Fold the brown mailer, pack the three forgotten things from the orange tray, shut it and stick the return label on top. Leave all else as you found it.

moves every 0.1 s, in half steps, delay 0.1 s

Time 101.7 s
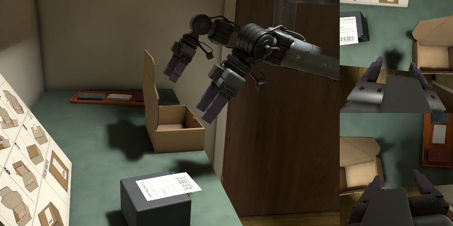C520 R500575556451587490481500598091e609552587 L520575455447585496494501600076e633551464

L498500501
hold
hold
hold
B500496505
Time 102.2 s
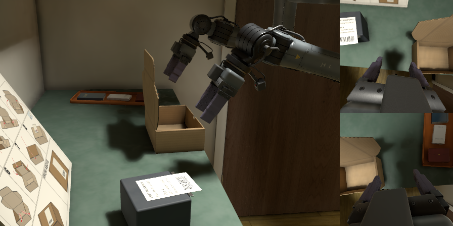C520 R500575556451587490481500598091e609552587 L520575455447585496494501600076e633551464

B500486518
B500472536
B499460550
B497455558
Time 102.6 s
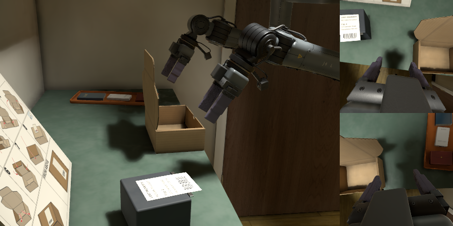C520 R497575554452587487475501597091e605552592 L523574454448585493489501599076e636551471

B495455558
B494462550
B495473536
B497487518
